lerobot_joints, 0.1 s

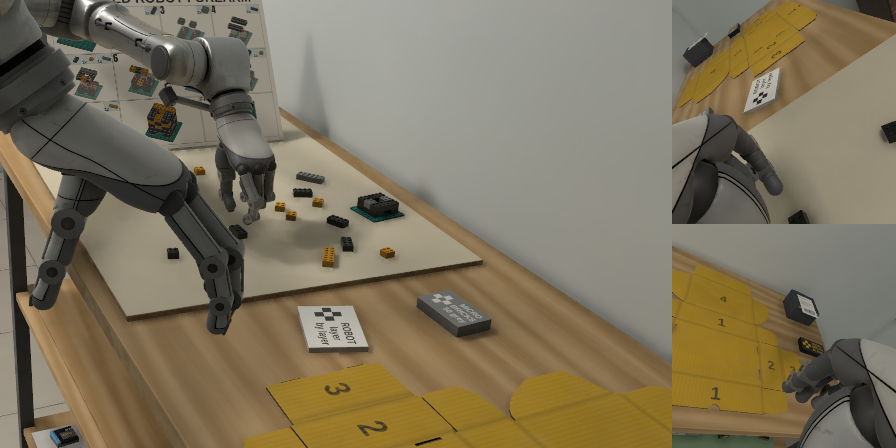R joints 60 110 -47 117 -86 61 -148, 493 -400 280, 0 0 -100, 100 0 0, 104, tips 9 -10 133, 25 112 135, 7 113 135, -11 113 131. L joints 17 80 -28 130 81 -50 -9, 497 319 42, 1 -2 -100, -56 83 -2, 25, tips 15 -22 122, 17 -79 123, 6 -47 80, -11 -43 72. Torso joints 670. Base. Camera 619 -997 598, 2 92 -39, 100 2 8
{"right_j1.pos": 60.0, "right_j2.pos": 109.9, "right_j3.pos": -47.2, "right_j4.pos": 117.3, "right_j5.pos": -86.1, "right_j6.pos": 60.7, "right_j7.pos": -147.9, "right_grip.pos": 100, "right_thumb_x.pos": 8.8, "right_thumb_y.pos": -10.0, "right_thumb_z.pos": 133.1, "right_index_x.pos": 24.9, "right_index_y.pos": 112.2, "right_index_z.pos": 134.9, "right_middle_x.pos": 6.5, "right_middle_y.pos": 112.7, "right_middle_z.pos": 135.3, "right_ring_x.pos": -11.4, "right_ring_y.pos": 113.1, "right_ring_z.pos": 131.3, "left_j1.pos": 17.2, "left_j2.pos": 79.9, "left_j3.pos": -27.6, "left_j4.pos": 130.3, "left_j5.pos": 81.5, "left_j6.pos": -49.8, "left_j7.pos": -8.6, "left_grip.pos": 24, "left_thumb_x.pos": 15.1, "left_thumb_y.pos": -22.2, "left_thumb_z.pos": 121.8, "left_index_x.pos": 16.8, "left_index_y.pos": -78.9, "left_index_z.pos": 123.4, "left_middle_x.pos": 6.5, "left_middle_y.pos": -47.2, "left_middle_z.pos": 80.3, "left_ring_x.pos": -10.6, "left_ring_y.pos": -43.2, "left_ring_z.pos": 71.6, "t1.pos": 669.6, "forward.pos": 0.0, "left.pos": 0.0, "turn_left.pos": 0.0}

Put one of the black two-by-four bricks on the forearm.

{"right_j1.pos": 60.0, "right_j2.pos": 109.9, "right_j3.pos": -47.2, "right_j4.pos": 117.3, "right_j5.pos": -86.1, "right_j6.pos": 60.7, "right_j7.pos": -147.9, "right_grip.pos": 100, "right_thumb_x.pos": 8.8, "right_thumb_y.pos": -9.9, "right_thumb_z.pos": 133.1, "right_index_x.pos": 24.9, "right_index_y.pos": 112.2, "right_index_z.pos": 134.9, "right_middle_x.pos": 6.5, "right_middle_y.pos": 112.7, "right_middle_z.pos": 135.4, "right_ring_x.pos": -11.4, "right_ring_y.pos": 113.0, "right_ring_z.pos": 131.4, "left_j1.pos": 16.7, "left_j2.pos": 79.4, "left_j3.pos": -28.1, "left_j4.pos": 129.7, "left_j5.pos": 81.0, "left_j6.pos": -49.4, "left_j7.pos": -9.3, "left_grip.pos": 24, "left_thumb_x.pos": 15.0, "left_thumb_y.pos": -21.7, "left_thumb_z.pos": 122.0, "left_index_x.pos": 16.6, "left_index_y.pos": -79.0, "left_index_z.pos": 123.4, "left_middle_x.pos": 6.4, "left_middle_y.pos": -47.4, "left_middle_z.pos": 80.7, "left_ring_x.pos": -10.6, "left_ring_y.pos": -43.0, "left_ring_z.pos": 71.4, "t1.pos": 669.5, "forward.pos": 0.0, "left.pos": 0.0, "turn_left.pos": 0.0}
